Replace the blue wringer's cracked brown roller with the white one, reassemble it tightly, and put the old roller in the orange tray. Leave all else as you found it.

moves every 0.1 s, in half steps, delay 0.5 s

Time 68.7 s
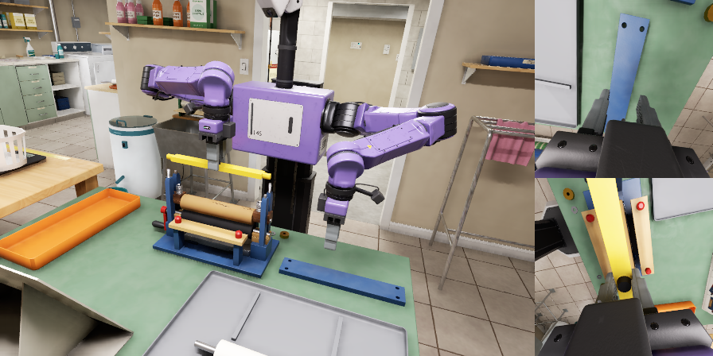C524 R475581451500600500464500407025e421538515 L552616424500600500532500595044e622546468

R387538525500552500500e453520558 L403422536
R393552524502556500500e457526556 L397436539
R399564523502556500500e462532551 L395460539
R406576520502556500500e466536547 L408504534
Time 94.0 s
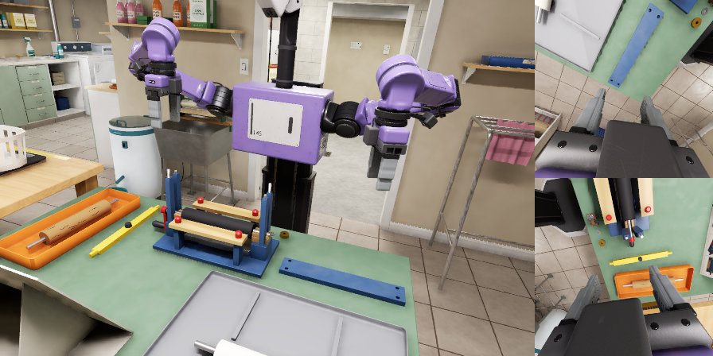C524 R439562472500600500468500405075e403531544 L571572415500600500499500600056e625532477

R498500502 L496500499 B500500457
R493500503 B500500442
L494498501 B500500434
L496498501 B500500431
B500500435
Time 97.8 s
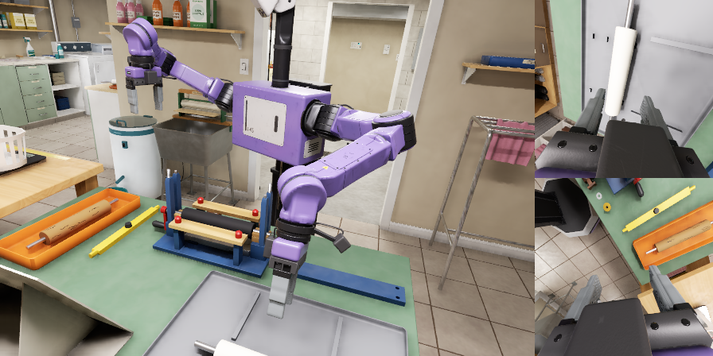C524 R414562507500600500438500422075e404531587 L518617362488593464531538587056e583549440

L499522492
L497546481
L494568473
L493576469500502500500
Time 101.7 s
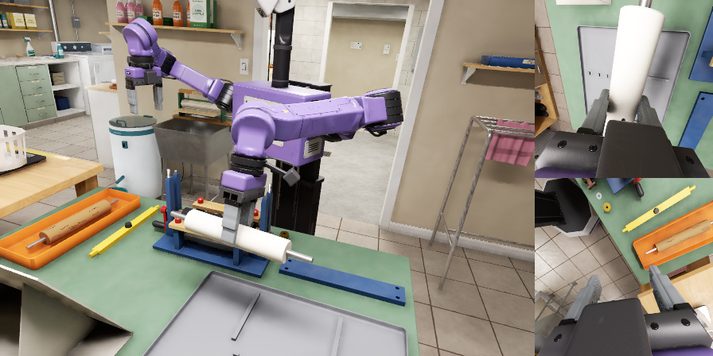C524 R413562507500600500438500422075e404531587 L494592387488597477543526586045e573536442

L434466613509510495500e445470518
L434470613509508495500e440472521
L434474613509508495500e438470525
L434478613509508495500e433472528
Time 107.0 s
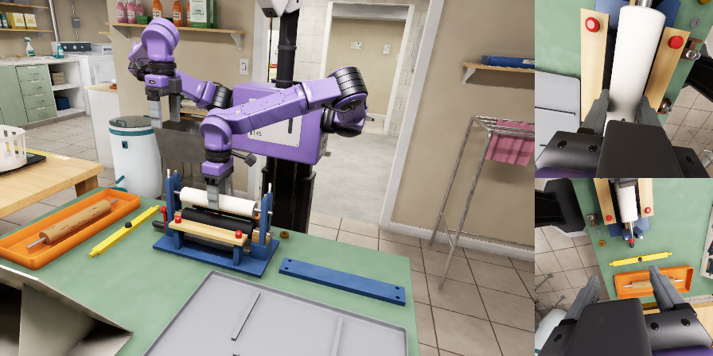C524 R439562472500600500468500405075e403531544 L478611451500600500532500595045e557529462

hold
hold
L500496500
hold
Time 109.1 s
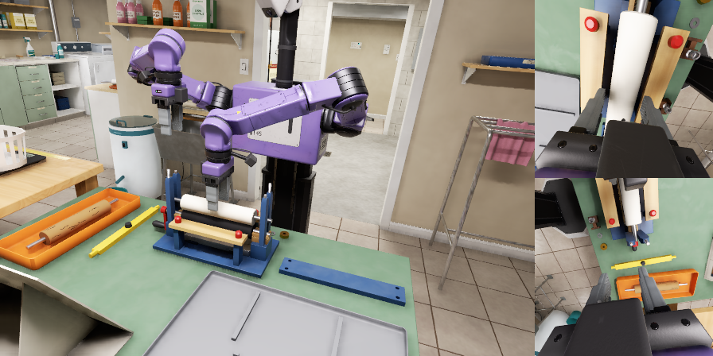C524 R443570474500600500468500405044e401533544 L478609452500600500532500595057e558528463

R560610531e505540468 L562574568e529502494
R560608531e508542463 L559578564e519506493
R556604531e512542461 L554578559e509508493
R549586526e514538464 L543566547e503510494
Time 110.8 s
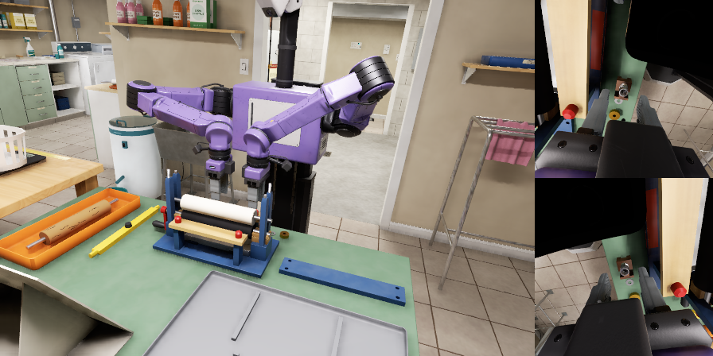C524 R473624489500600500468500405044e402554531 L504624479500600500532500595045e572522463

R500518500 L500518500
R500536500 L500536502
R500552502 L500552502
R500554500500498500500e501532494 L500554502500498500500
R500554502e503536494 L500554500
R500548500e501530494 L500550502
R500540502e503524496 L500540500500500500500e487516492
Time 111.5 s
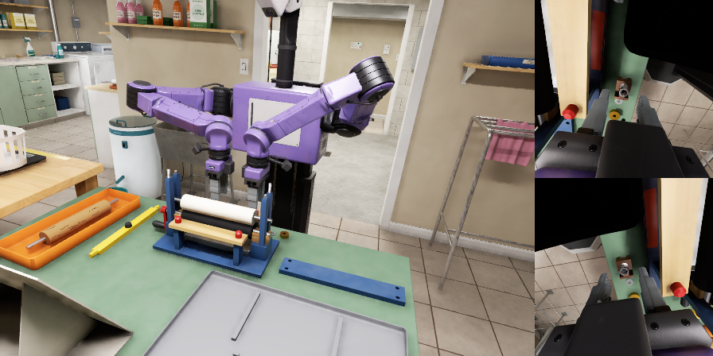C524 R473624489500600500468500405044e402555531 L504624479500600500532500595045e572522463

R502530500e503516496 L500528500e487518492
R500520500e502514498 L500518500
R500510500 L502512502
R500504500 L500506500
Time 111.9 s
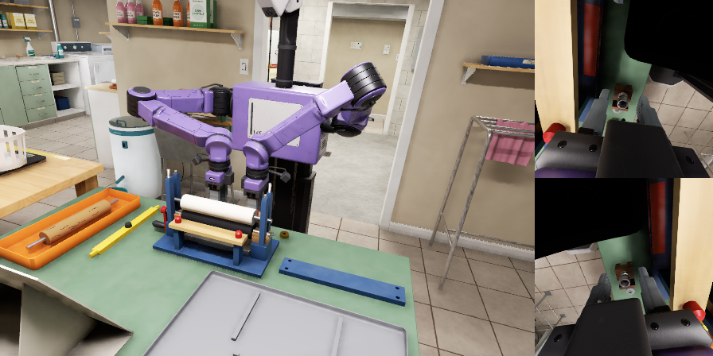C524 R473634489500600500469500405044e402560529 L503634479500600500531500595045e566527461

hold
L500500500
R500500500500500500482 L502500500500500500482
hold
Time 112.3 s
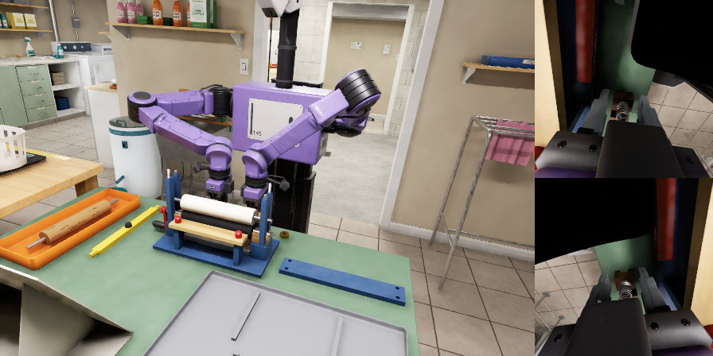C524 R473641489500600500469500405044e403564529 L503641479500600500531500595045e564530460

hold
hold
hold
R500500500500500500495 L500500500500500500495
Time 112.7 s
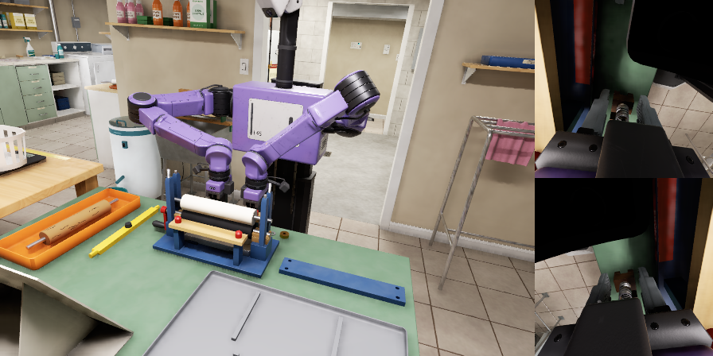C524 R473641489500600500469500405044e403564529 L503641479500600500531500595045e563531460

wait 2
R500474500 L500472500
R500446500 L500442500
R497412495e495452509 L499408496e544456517
R493394491e496444512 L501390494e552454520
R488384484e498440514 L500380486e557454523
R482382475e500438514 L501378478e555458525
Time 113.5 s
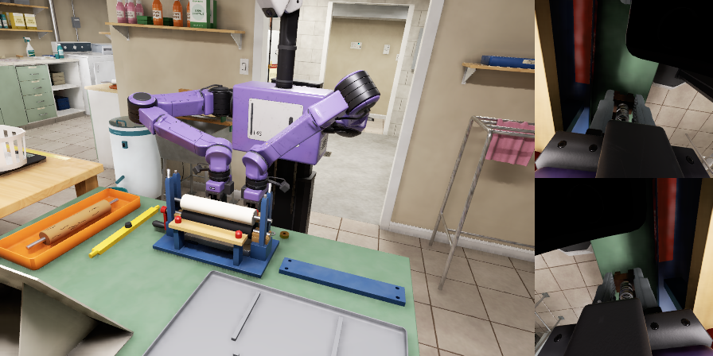C524 R473641489500600500469500405031e403564529 L504641479500600500531500595031e563531460

R477384468502502502500e502442514 L501380470e553464526
R471386463e506446513 L501380464e547470525
R468390457e509452509 L501384454e539476522
R463396450 L501388443e531480519
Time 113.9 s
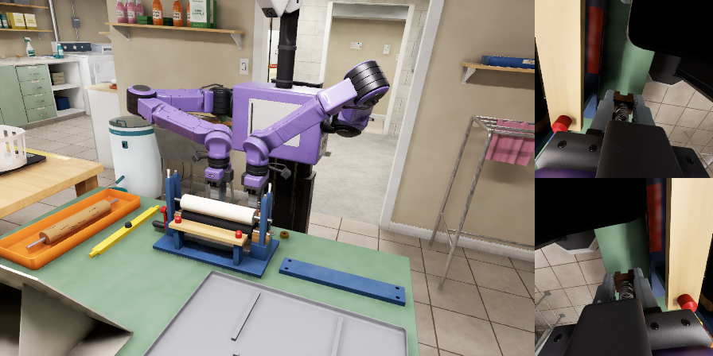C524 R472628488500600500469500405031e402557531 L504627478500600500531500595031e570524462

R458400443500500500500 L500396431e522486514
R453408436 L502404421
R450416432 L502418407
R448432429 L503438399
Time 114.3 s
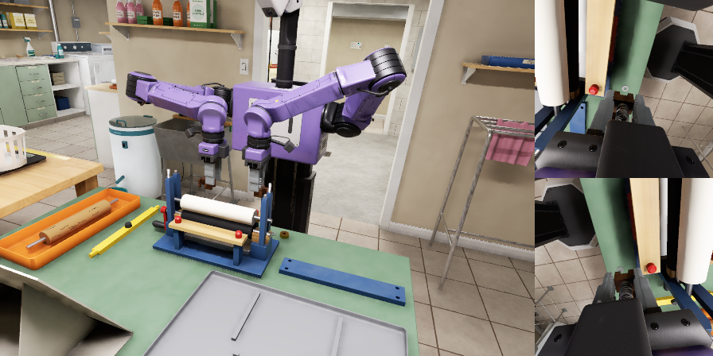C524 R468606483500600500468500405031e402546533 L504605473500600500531500595031e581516467

R453462438 L502474405
R461496450e509510481 L502508421498502500500
R476528470e498526486 L501538452
R490546486 L501552478
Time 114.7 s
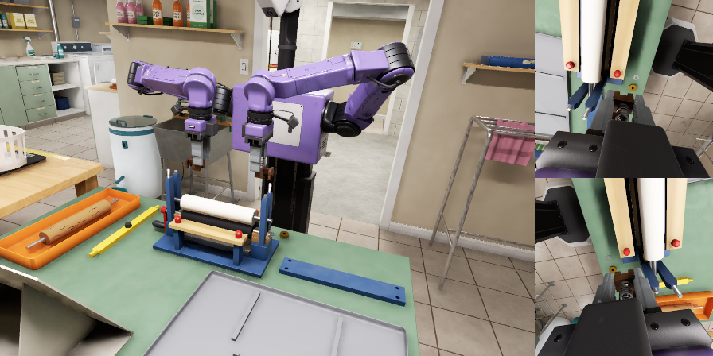C524 R461587473500600500468500405031e404538534 L504585462500600500532500595031e586514470

R498546498 L501550496e501522482
R502538502 L502538502
R502520502 L500522502
hold
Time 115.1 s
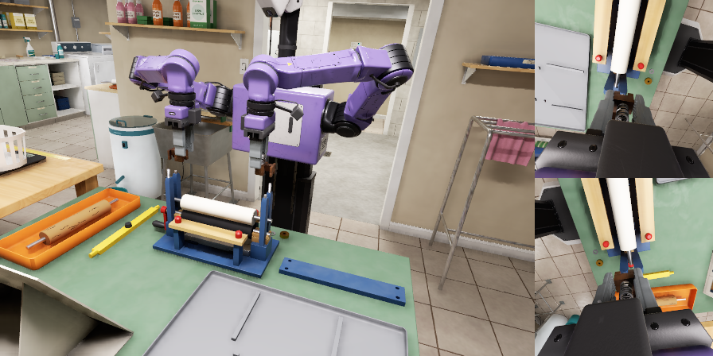C524 R452579462500600501468501405031e407536531 L504578445500600501532499595031e584515468

hold
R500500502
hold
hold
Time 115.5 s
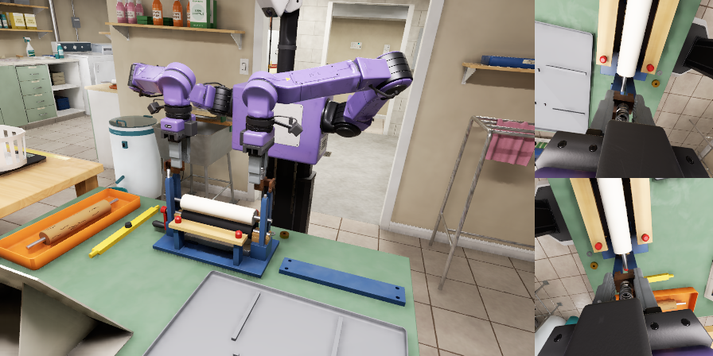C524 R451587460500600500468500405031e406540530 L504587442500600500532500595031e584519465

R502502500 L501502504502498500500
R502504500 L503504507
R500506500 L503506505
R500508502 L502508502500500502500
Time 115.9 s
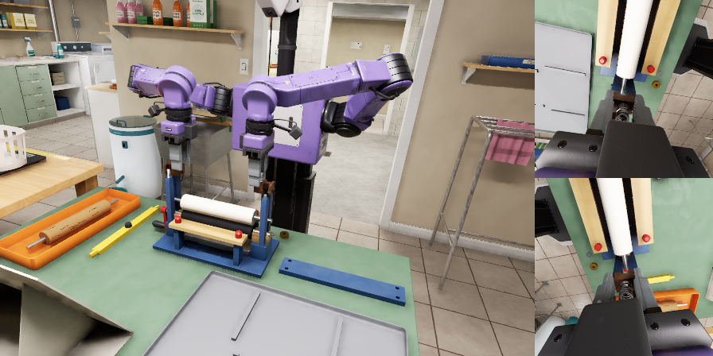C524 R451588460500600500468500405031e406541530 L504588442500600500532500595031e584520465

R500510502 L500510500
R500510500 L500510500
R500510500 L500510500
R500510500 L502510500
R500512500 L502510500
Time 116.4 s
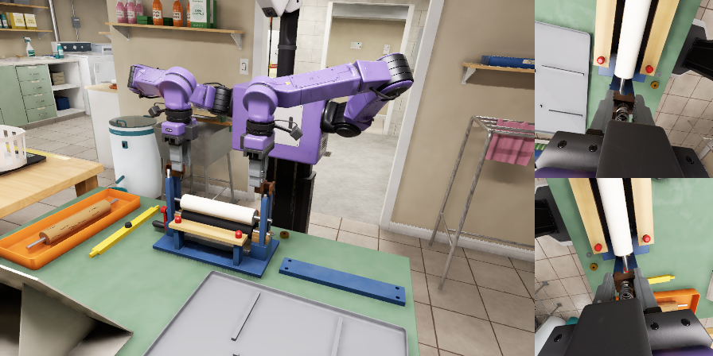C524 R451589460500600500468500405031e405541530 L505589443500600501532499595031e584520465

R500510500 L500510500
hold
hold
hold
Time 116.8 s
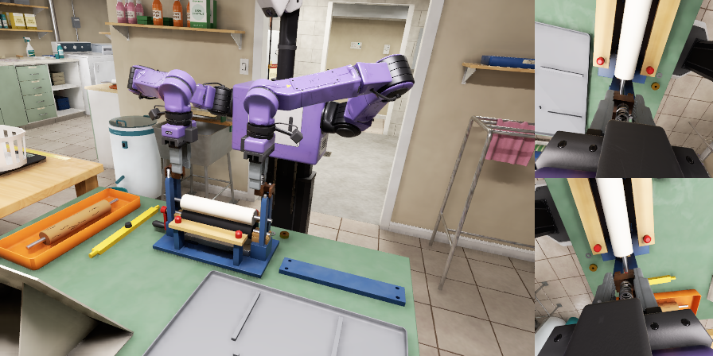C524 R451590460500600500468500405031e405542530 L505591442499600501532500595031e585520464

hold
R502516500 L502516502
R500534500 L502534500
R500548500e495530495 L502548500
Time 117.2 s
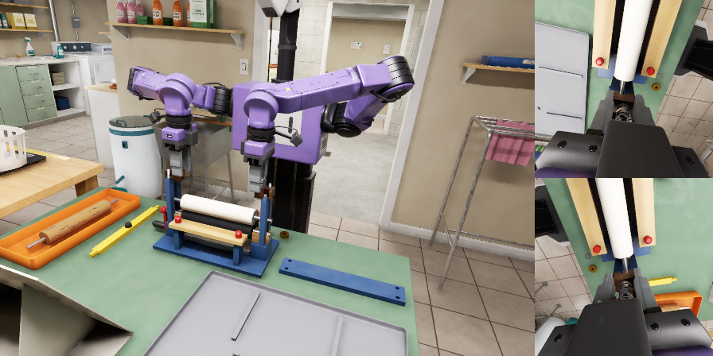C524 R451592460500600500468500405031e405543530 L505592442499600501532500595031e585521464

R500550500 L500550498
R500546500 L500546500
R500536502 L500538500e496518489
R502522502 L500522502
hold
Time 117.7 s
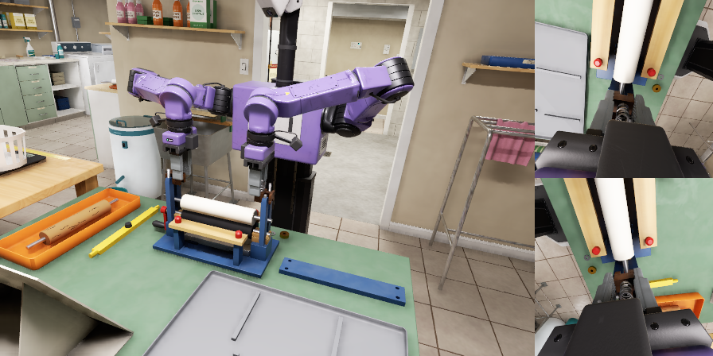C524 R451596460500600500468500405031e405544530 L505596443499600501532500595031e584522463

hold
R500500500
hold
L502502500
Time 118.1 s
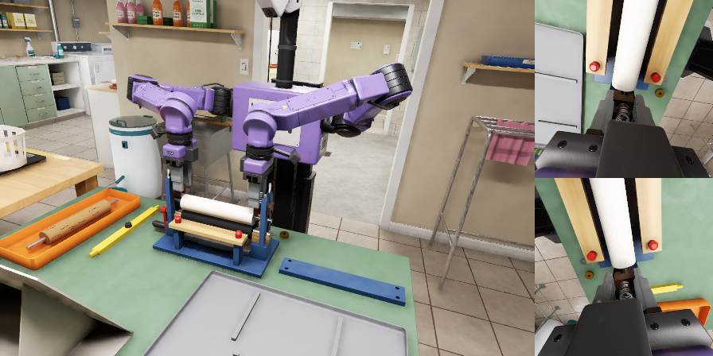C524 R451604460500600500468500405031e404549529 L505604442499600501532500595031e583525461

R500508500 L502510500
R500518500 L500518500
R500524500 L500524500
R500524500 L500524500
R500518500 L500518500
R500512500 L500510500
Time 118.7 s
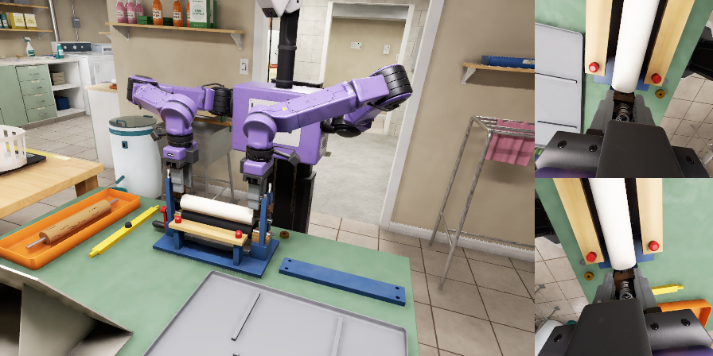C524 R451605460500600500468500405031e404550529 L505605443499600501532500595031e583526461

L500504500
hold
hold
R500500502500500500513 L500500500500500500513
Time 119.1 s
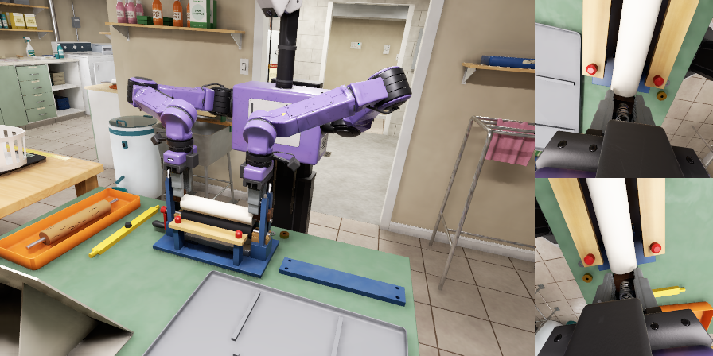C524 R451609460500600500468500405031e403551529 L505609443499600501532500595031e583527460

hold
R500500500
hold
hold
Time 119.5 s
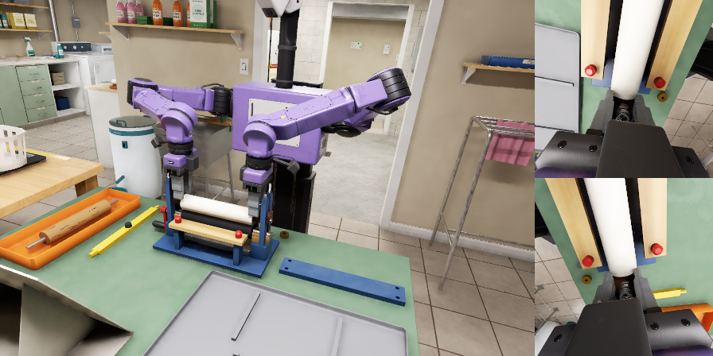C524 R451610460500600500468500405031e403552529 L505610443499600501532500595031e582528460

hold
R500472500 L502472500
R500440500e504474503 L500442500
R500402500500504500500e507456505 L500406502e513468520
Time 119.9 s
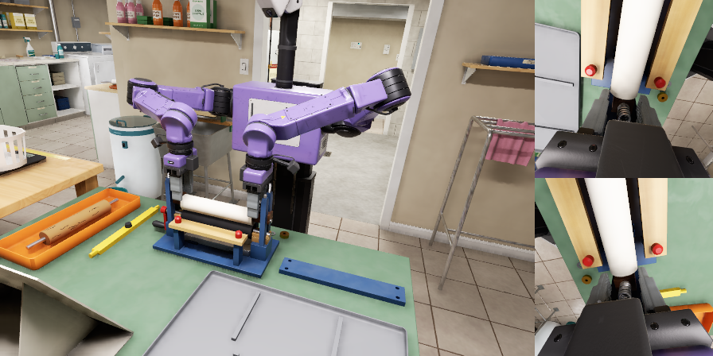C524 R451610460500600500468500405044e403552529 L505610442499600501532500595044e582528460

R500384502500510500500e511444506 L502386502e512464524
R493374503500524500500e515432510 L513376496e518460529
R483378504500538500503e516430517 L528380490500500498531e526462530
R465406507500546500500e506446525 L556400478
R444444508502548500500e495468532 L581426470
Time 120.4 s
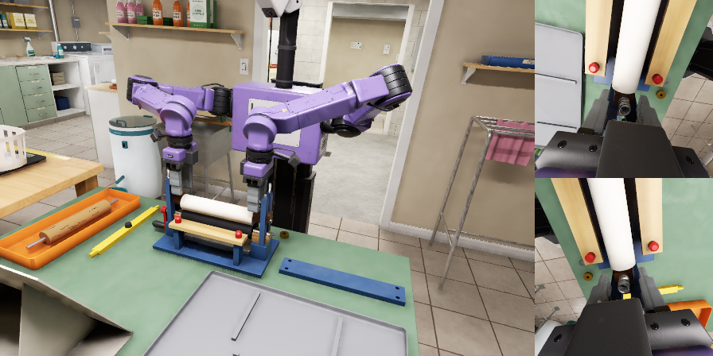C524 R451604460500600500468500405044e404549529 L505604442499600500532500595044e583526461

R425500511502556500500e478500537 L603466459
R415546513500566500500 L612500454
R413582513500574500500 L614530453
R417598514500578500500 L612548456
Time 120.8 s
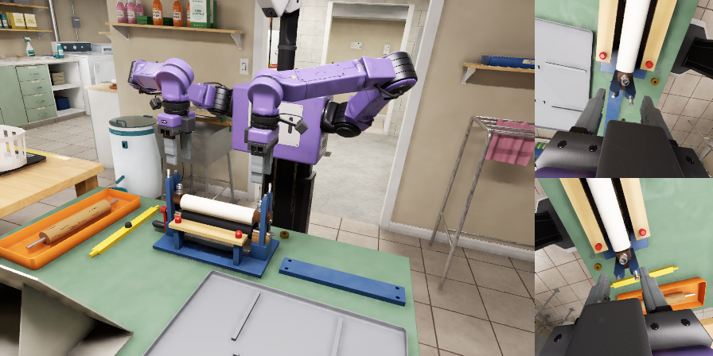C524 R449581460500600500452500412047e406538531 L508582441499600500532500595071e587519466

R423604513500580500500 L607562460e578558506
R427608511500580500500 L603572461
R432610510500578500500e481540521 L597582464
R434612510500572500500e483542518 L590588465
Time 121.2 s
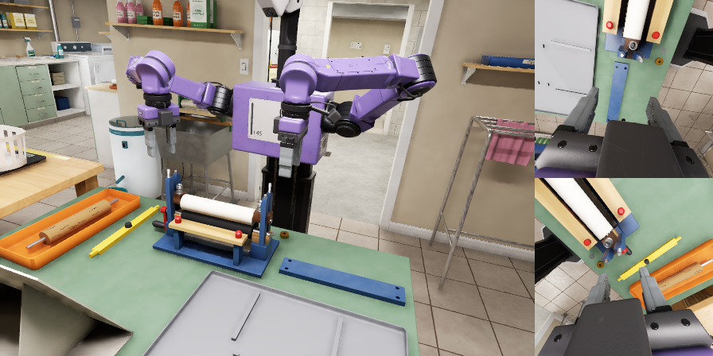C524 R435582463500600500423500436047e403536538 L526576434499600500532500595075e601519469

R438612511500564500500e486542514 L580594470
R440608509500556502500e488542512 L569596474
R452590509500542502500e493532505 L547586483
R465568507498528500500e496522501 L528570490
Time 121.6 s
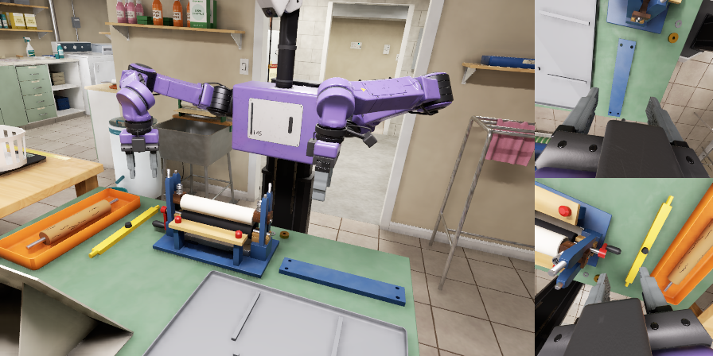C524 R421602465500600500402501483047e398542545 L546587426499600500532500595075e615529471

R479538503498514500500e497510504 L510540498
Re498508502 L504516501
hold
hold
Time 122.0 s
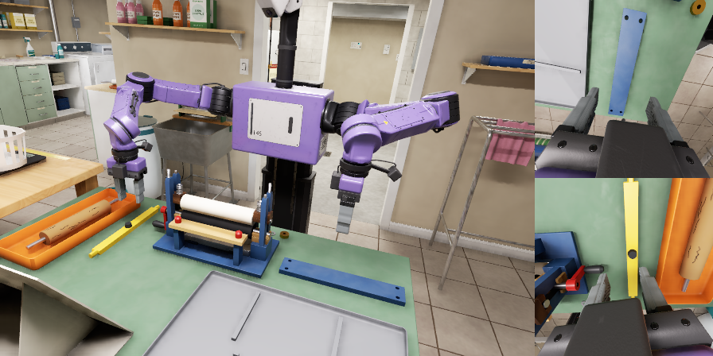C524 R409622467500600501403500523047e395550547 L560605421499600501532499595075e625540472

hold
R500518500 L500526500
R500536500 L500554500
R500552500 L500582502
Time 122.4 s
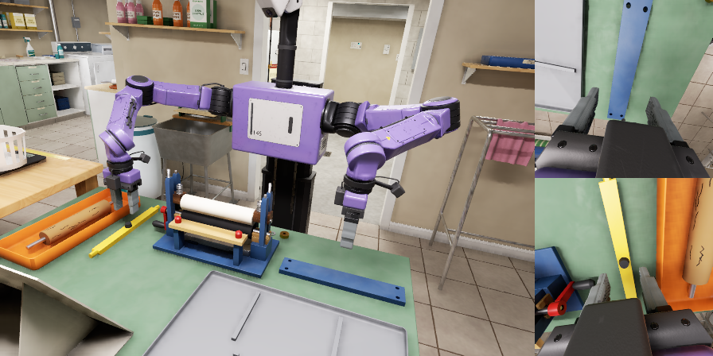C524 R406629467500600500405500532047e394553548 L562612420500600501532500595075e626544472

R500554498 L500592500
R500554498 L502598500
R500550500 L502598500498500500500e487528482
R500540502 L500590500e485526481
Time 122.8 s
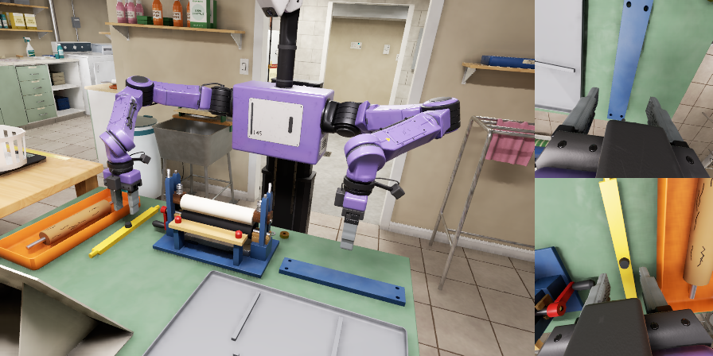C524 R406631468500600500405500532047e394553548 L562614420500600500531500595075e626544472

R502530502 L500576500e486526484
R502518500 L500554500
R500512500 L500536502
L500520500
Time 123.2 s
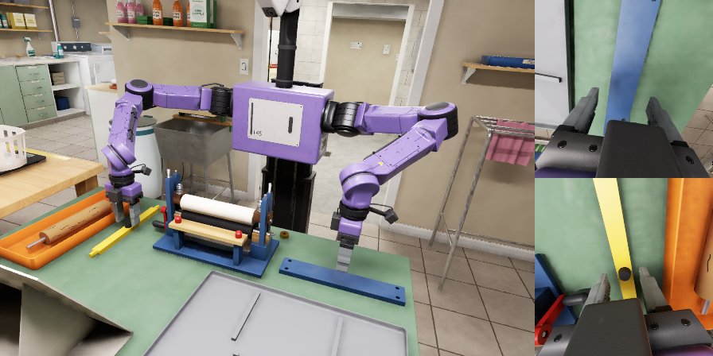C524 R406641467500600500405500532047e395556545 L562631420500600501532499595075e624547469

L500512500
hold
hold
hold
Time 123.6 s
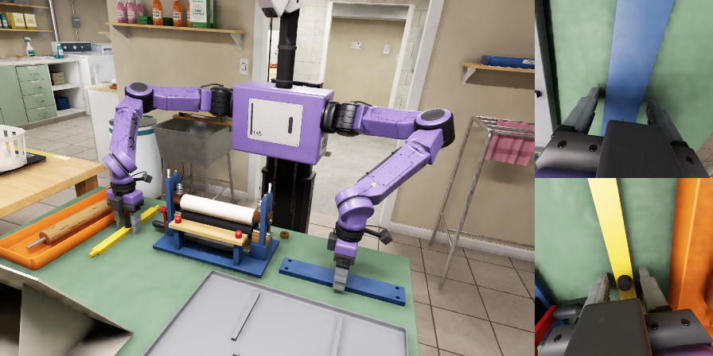C524 R406646467500600500405500532047e395559544 L562645420500600500531500595075e622552466

R500500500500500500469 L500500500500500500471
hold
hold
hold
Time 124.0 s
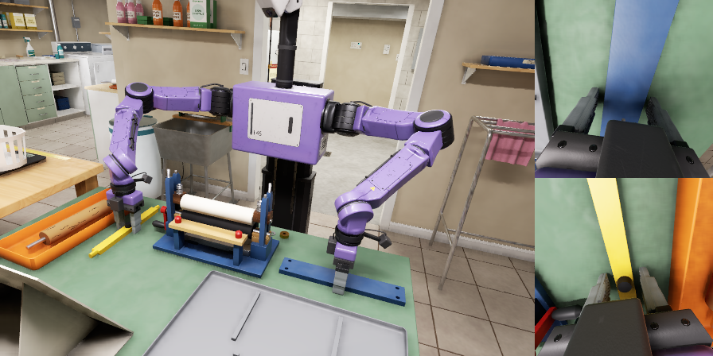C524 R406646467500600500405500532047e395559544 L562647420500600500531500595075e621553466

hold
hold
R500472500500496500500
R502442500500490500500e496484514
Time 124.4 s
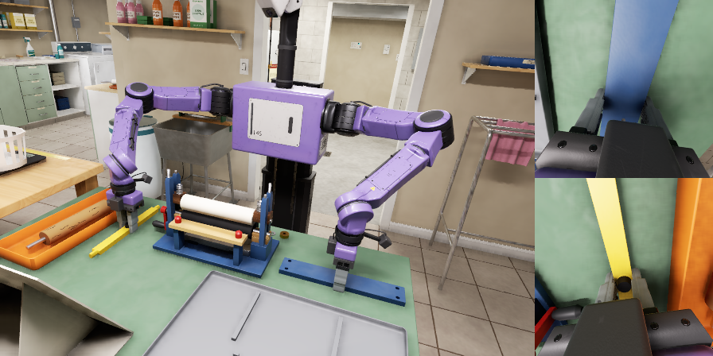C524 R406646468500600500405500532025e395559544 L562647420500600500531500595056e621553466

R507408497500482500500e495474521
R510390498502474500500e497470518
R517380496502464500500
R525376496502458500500
R533378493500454500500
R542382490500452500500
